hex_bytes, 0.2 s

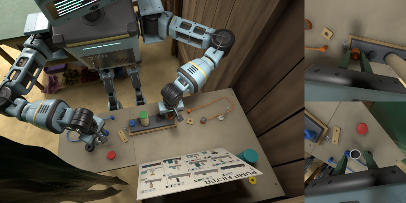R -291 774 241, -1 100 -1, -42 -1 -91, 50. L 48 815 365, 0 100 -1, -98 0 -17, 29. Base. Camera 889, -5 87 48, 100 6 0

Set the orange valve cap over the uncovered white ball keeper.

8008008008008008008BA8008058037FE7FFD33D2E800800800
